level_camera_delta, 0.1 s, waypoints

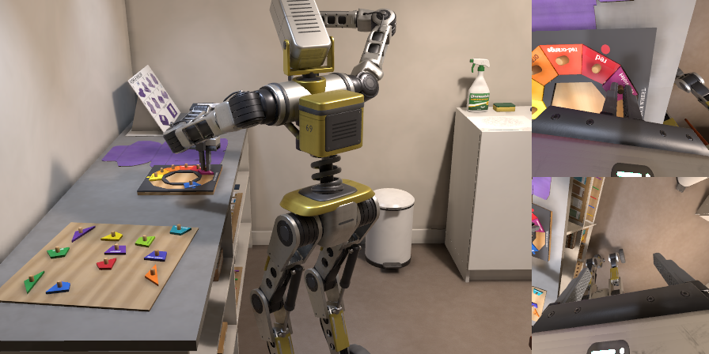R 129 439 2254, 0 100 0, 83 0 56, 110. L -248 752 2147, 0 100 1, 95 1 -30, 11. Base. Camera 794, -1 35 94, 100 3 0

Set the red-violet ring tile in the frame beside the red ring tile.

R499500500 L499504499499498500489 B500500500
